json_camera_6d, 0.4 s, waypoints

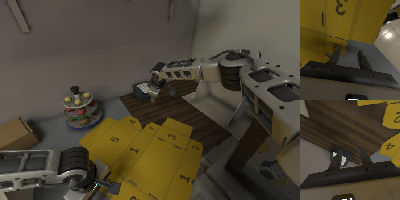R 28 -22 739, -6 46 89, -43 79 -44, 50. L -164 306 433, 3 77 64, -50 56 -66, 50. Base. Head -25 36. Camera 537, 0 -81 -59
{"right": {"position": [0.028, -0.022, 0.739], "rotation": [0.899, 0.410, -0.152, -0.433, 0.787, -0.439], "gripper": 0.050}, "left": {"position": [-0.164, 0.306, 0.433], "rotation": [0.866, 0.298, -0.402, -0.500, 0.563, -0.659], "gripper": 0.050}, "base": [0.000, 0.000, 0.000], "head": [-0.438, 0.628]}

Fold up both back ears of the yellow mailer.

{"right": {"position": [0.035, 0.082, 0.699], "rotation": [0.863, 0.308, -0.401, -0.504, 0.474, -0.722], "gripper": 0.050}, "left": {"position": [-0.164, 0.307, 0.433], "rotation": [0.866, 0.297, -0.403, -0.500, 0.562, -0.659], "gripper": 0.050}, "base": [0.000, 0.000, 0.000], "head": [-0.436, 0.627]}
